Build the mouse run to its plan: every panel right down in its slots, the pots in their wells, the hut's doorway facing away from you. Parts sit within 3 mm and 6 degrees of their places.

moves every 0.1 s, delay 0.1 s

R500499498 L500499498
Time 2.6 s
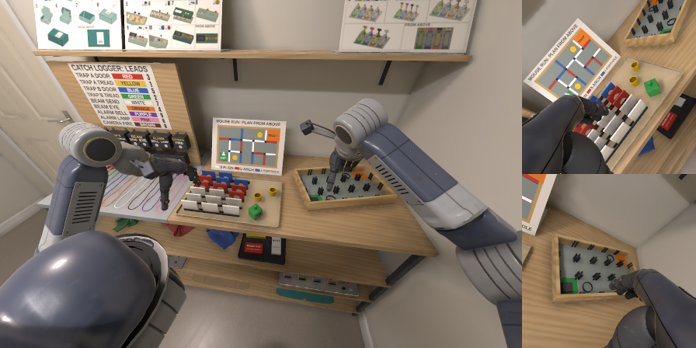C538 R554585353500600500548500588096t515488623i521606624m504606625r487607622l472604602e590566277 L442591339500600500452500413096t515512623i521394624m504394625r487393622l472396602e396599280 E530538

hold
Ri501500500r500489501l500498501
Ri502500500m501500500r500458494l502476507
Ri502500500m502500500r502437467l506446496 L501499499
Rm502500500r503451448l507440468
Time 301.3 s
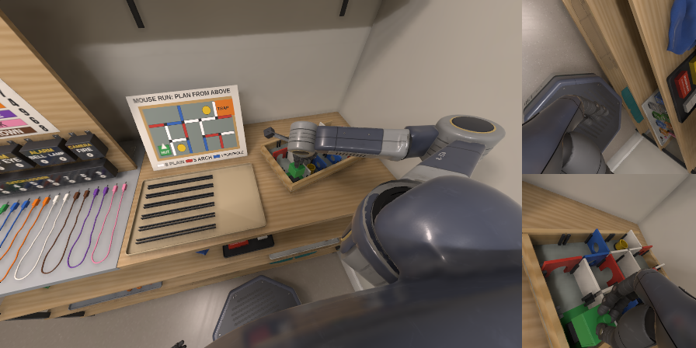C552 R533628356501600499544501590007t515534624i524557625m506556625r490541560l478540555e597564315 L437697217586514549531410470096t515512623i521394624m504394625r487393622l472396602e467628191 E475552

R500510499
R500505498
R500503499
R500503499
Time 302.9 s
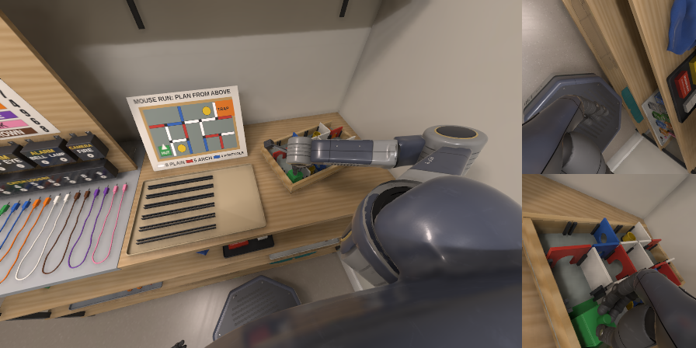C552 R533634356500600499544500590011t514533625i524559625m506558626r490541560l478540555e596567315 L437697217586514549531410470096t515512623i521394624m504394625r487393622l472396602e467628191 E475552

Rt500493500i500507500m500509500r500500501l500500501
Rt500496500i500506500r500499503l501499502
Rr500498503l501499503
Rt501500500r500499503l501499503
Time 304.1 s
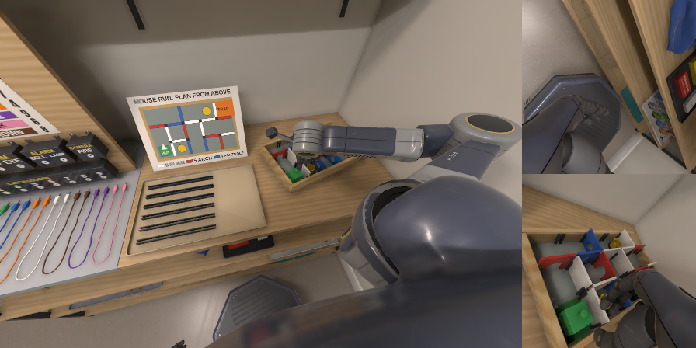C552 R536614346500600500544500590024t515527625i524566625m506566625r490540566l479539560e601556310 L437697217586514549531410470096t515512623i521394624m504394625r487393622l472396602e467628191 E475552

R507480473e509490487
R504489484
hold
hold
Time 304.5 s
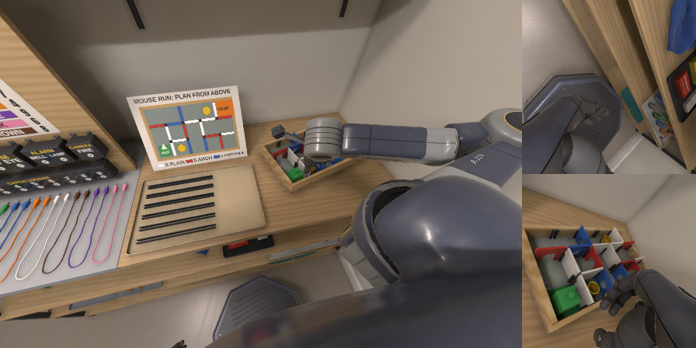C552 R538609339500600500544500590024t515527625i524566625m506566625r490540566l479539560e603554307 L437697217586514549531410470096t515512623i521394624m504394625r487393622l472396602e467628191 E475552

hold
hold
hold
hold
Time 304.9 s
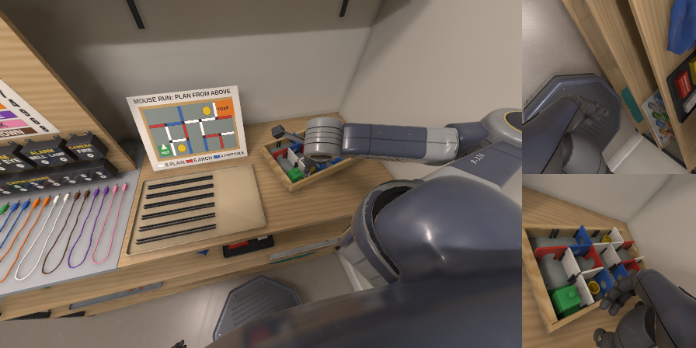C552 R538609339500600499544500590024t515527625i524566625m506566625r490540566l479539560e603554307 L437697217586514549531410470096t515512623i521394624m504394625r487393622l472396602e467628191 E475552

hold
hold
hold
hold
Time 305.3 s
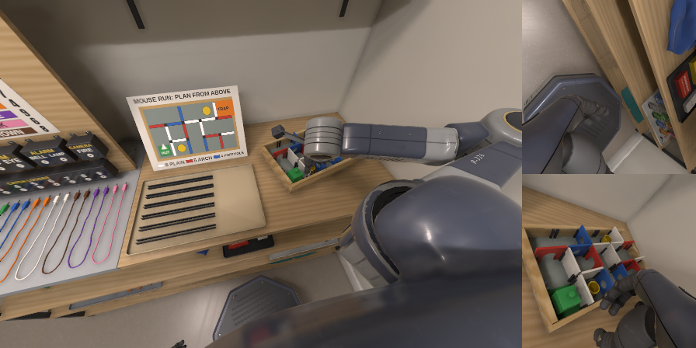C552 R538609339500600499544500590024t515527625i524566625m506566625r490540566l479539560e603554307 L437697217586514549531410470096t515512623i521394624m504394625r487393622l472396602e467628191 E475552

hold
hold
hold
hold
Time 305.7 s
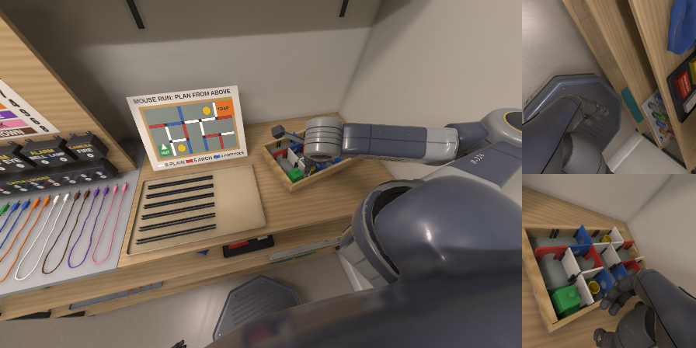C552 R538609339500600499544500590024t515527625i524566625m506566625r490540566l479539560e603554307 L437697217586514549531410470096t515512623i521394624m504394625r487393622l472396602e467628191 E475552

done
